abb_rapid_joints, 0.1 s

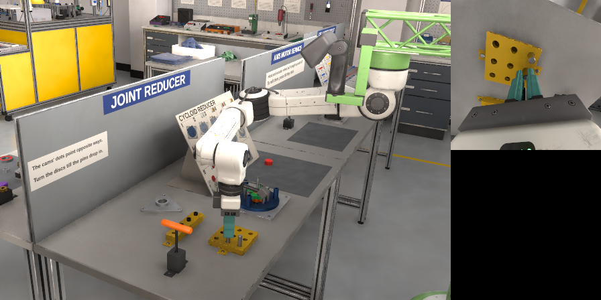R joints -1 82 -98 89 -97 82 -108, 667 367 902, 0 0 -100, -32 95 0, 10. Torso joints 431. Base. Camera 364 1418 1570, 27 -89 -36, -95 -31 4
MoveAbsJ [-0.8,82.5,-98.2,88.5,-97.4,81.5,-108.2], vmax, fine, tool0;
g_MoveTo 10.4;
Set_torso [431.5];
Set_base [0.0,0.0,0.0];

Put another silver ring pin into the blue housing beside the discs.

MoveAbsJ [-0.4,84.1,-97.1,89.6,-95.9,82.8,-107.8], vmax, fine, tool0;
g_MoveTo 0.3;
Set_base [0.1,0.0,0.0];
